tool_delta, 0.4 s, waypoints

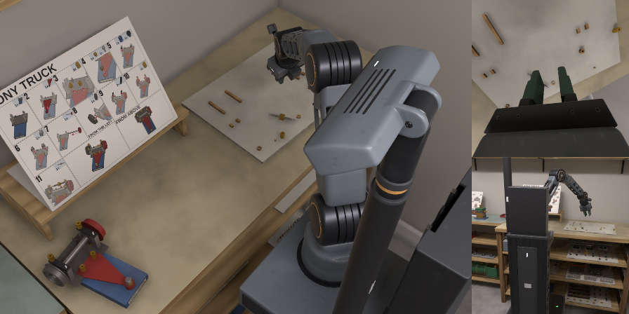R 138 1044 1214, 0 91 42, 83 -23 50, 28. Base. Camera 1186, 0 76 65, 100 0 0

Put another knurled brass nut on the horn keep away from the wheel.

R519643553499506553500 B500500500
